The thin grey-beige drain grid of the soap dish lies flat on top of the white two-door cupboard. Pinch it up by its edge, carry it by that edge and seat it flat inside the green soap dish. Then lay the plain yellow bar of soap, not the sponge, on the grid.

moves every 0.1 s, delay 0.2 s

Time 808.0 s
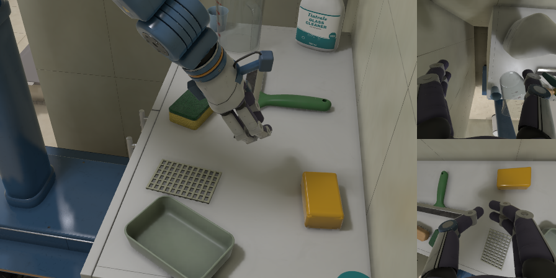C542 R522623400548586519515514402009t500486645i512512646m488512646e433512393 L559609540500600500484500401126t500575645i512426647m488426647e483511552

R473514493481453515500
R476509489484461514500
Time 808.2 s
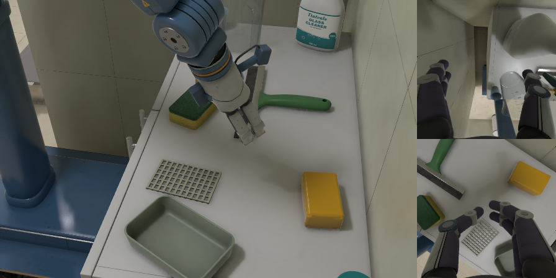C542 R517627401531593520554500416009t500486645i512512646m488512646e438512397 L559609540500600500484500401126t500575645i512426647m488426647e483511552

R479506487486468513500
R482503487488474512500
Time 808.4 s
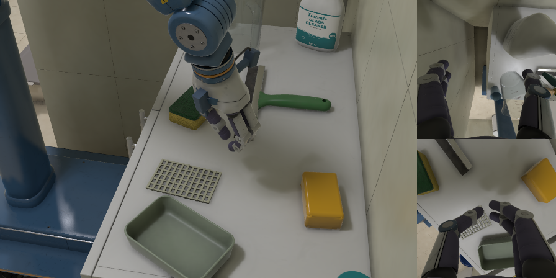C542 R512630399515598515578498438009t500486645i512512646m488512646e443512401 L559609540500600500484500401126t500575645i512426647m488426647e483511552

R486501489492482509500
R490499492495489506500
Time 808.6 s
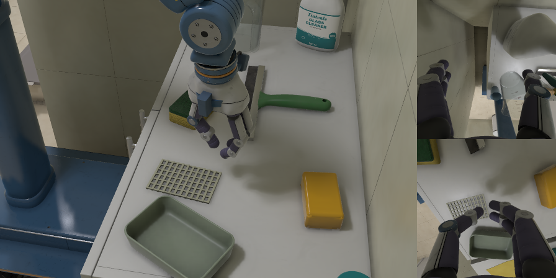C542 R508631396504600508590500457009t500486645i512512646m488512646e446512404 L559609540500600500484500401126t500575645i512426647m488426647e483511552

R493499495497495503500
hold
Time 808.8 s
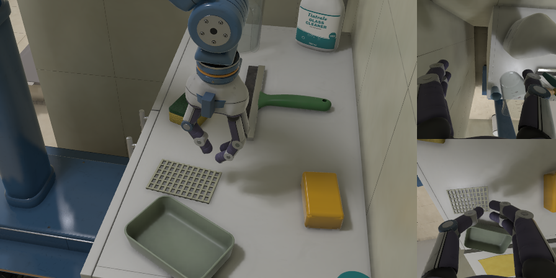C542 R506631394498600503595503468009t500486645i512512646m488512646e448513406 L559609540500600500484500401126t500575645i512426647m488426647e483511552

hold
hold
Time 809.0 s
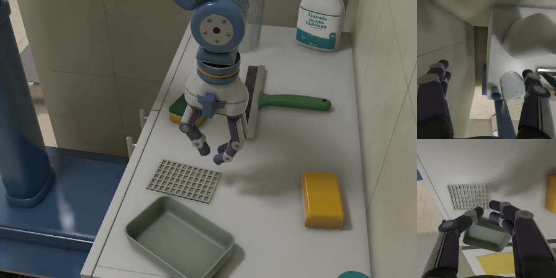C542 R506632394496600501596504471009t500486645i512512646m488512646e449513406 L559609540500600500483500401126t500575645i512426647m488426647e483512552

hold
R497498499
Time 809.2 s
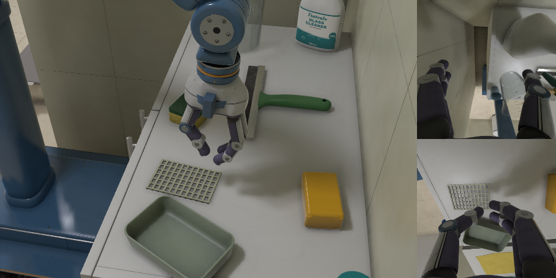C542 R506632394496600501596504471009t500486645i512512646m488512646e449513406 L559609540500600500484500401126t500575645i512426647m488426647e483512552

R498498499
hold
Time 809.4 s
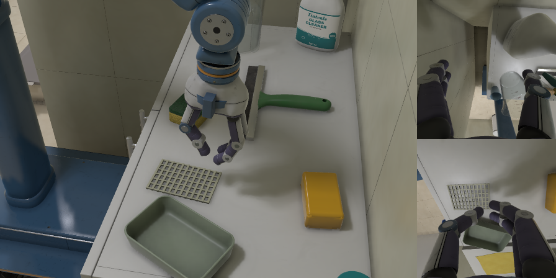C542 R506632394496600501596504471009t500486645i512512646m488512646e449513406 L559609540500600500484500401126t500575645i512426647m488426647e483512552

hold
R497500499
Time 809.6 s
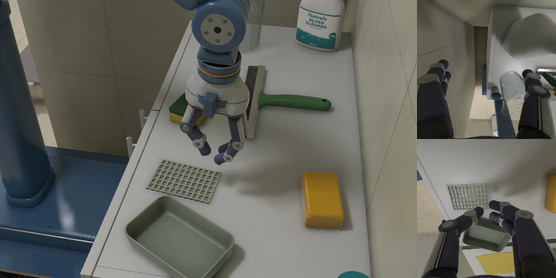C542 R506631394496600501596504471009t500486645i512512646m488512646e449513406 L559609540500600500484500401126t500575645i512426647m488426647e483512552

R496508499
R496517498
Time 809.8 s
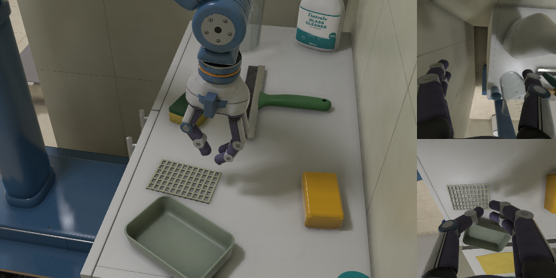C542 R506631394496600501596504471009t500486645i512512646m488512646e449513406 L559609540500600500484500401126t500575645i512426647m488426647e483512552

R497521498
R497520499
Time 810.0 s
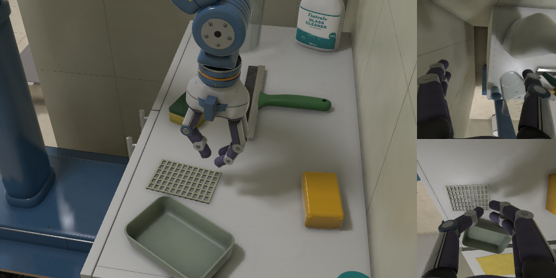C542 R506634394496600502596504471009t500486645i512512646m488512646e450514407 L559609540500600500484500401126t500575645i512426647m488426647e483512552

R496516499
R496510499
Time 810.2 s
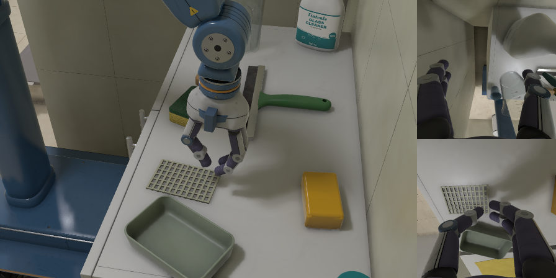C542 R506639394496600502596505471009t500486645i512512646m488512646e452517407 L559609540500600500484500401126t500575645i512426647m488426647e483511552

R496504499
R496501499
